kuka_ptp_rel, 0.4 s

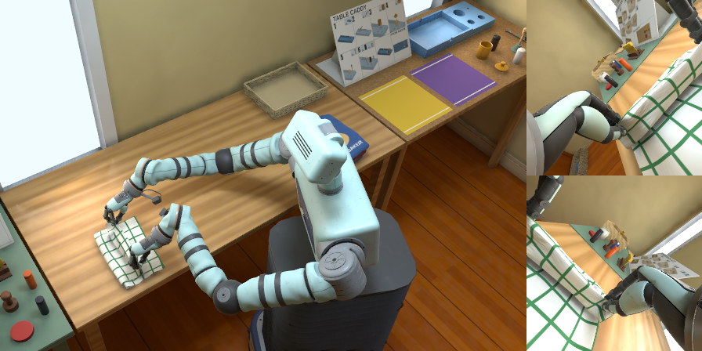R joints 48 35 -14 86 61 -71 22, 670 -212 65, 24 9 -97, 89 37 26, 0, tips 12 31 105, 17 42 105, 3 41 106. L joints 77 8 -57 74 49 -121 127, 605 -47 62, 23 9 -97, -91 -34 -24, 1, tips 13 -30 105, 18 -43 106, 4 -43 106. Torso joints 190. Base. Camera 501 943 1491, -17 -66 -73, -98 19 6

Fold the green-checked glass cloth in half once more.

R: PTP_REL {A1 -4.65, A2 -0.62, A3 1.31, A4 2.84, A5 -4.12, A6 6.77, A7 -1.77}
R: GRIP(0.2)
R: SET_thumb({thumb_x 0.4, thumb_y 1.6, thumb_z -0.7})
L: PTP_REL {A1 -1.36, A2 -0.54, A3 -3.22, A4 0.91, A5 -4.64, A6 -0.25, A7 2.83}
L: GRIP(0.0)
